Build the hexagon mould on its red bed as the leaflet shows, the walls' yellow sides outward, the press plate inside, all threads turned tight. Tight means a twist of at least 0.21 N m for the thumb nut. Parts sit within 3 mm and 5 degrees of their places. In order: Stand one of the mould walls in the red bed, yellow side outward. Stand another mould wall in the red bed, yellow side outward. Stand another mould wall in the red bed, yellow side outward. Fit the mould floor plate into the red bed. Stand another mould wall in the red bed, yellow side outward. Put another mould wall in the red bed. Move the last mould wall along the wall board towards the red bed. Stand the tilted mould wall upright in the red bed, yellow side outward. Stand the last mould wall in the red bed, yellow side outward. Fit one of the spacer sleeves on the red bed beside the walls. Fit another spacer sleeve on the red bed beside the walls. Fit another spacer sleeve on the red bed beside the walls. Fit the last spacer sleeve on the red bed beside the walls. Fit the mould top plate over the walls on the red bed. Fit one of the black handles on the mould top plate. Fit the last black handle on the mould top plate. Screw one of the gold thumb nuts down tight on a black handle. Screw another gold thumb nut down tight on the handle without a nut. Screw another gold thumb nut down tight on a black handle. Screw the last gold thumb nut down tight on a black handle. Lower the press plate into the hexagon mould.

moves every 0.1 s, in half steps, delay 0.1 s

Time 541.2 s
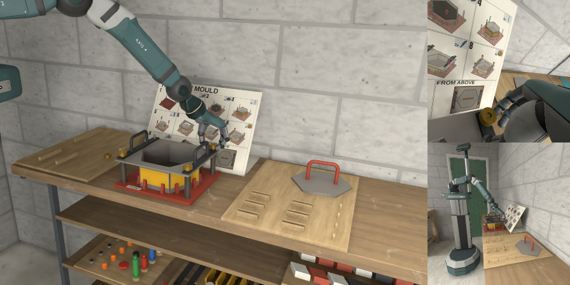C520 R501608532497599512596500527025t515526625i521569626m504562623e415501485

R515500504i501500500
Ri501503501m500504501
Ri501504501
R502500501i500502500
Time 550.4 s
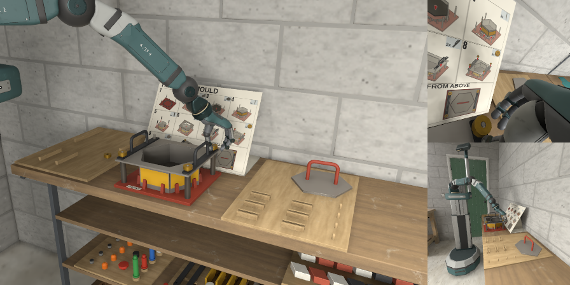C520 R505609534497599512596500527027t513522624i520567625m504562623e416506486

R495500546500494500500t503505500
R482502547501494498500t508508500
R473502535501494498500t515512501
R465500513t515518500
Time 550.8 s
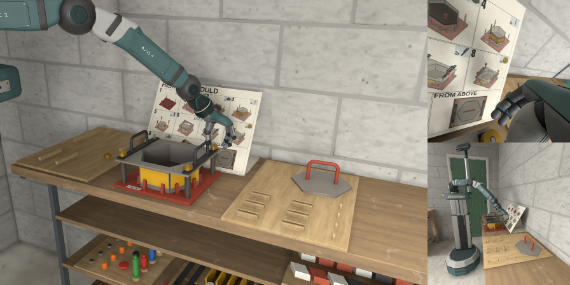C520 R503609541496599512595500531037t510516625i521568625m504568625e414507489

R454500491t505509499
R459498474t499500500
R475500471500502500500t497497500
R493504457499506502500t497496500m500495498
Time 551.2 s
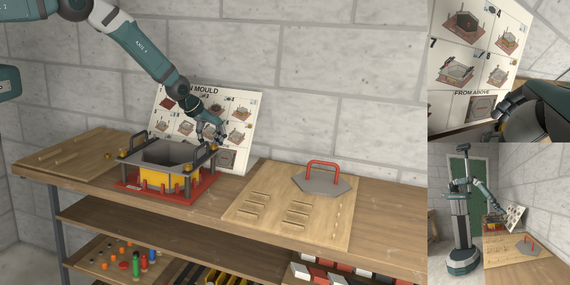C520 R495609540497599513595499532028t518528624i521568625m505575627e413498489

R506504442499508502500m499490497
R517504445500508503500m498485496
R529502452499508504500m495482495
R544504465499508504500m497476493
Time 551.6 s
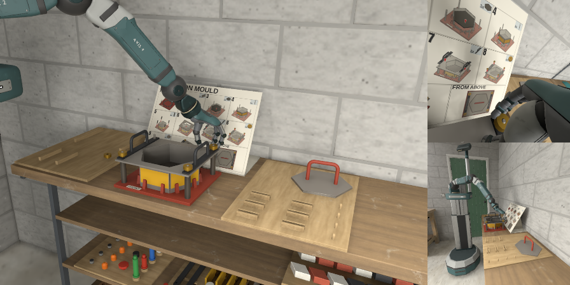C520 R496609536498599513596498530036t516525624i524573626m506580628e414498487

R549504482i497492498m498481494
R536498499m499498500
R518498503t497505499i500499500m500507503
Rt497510499
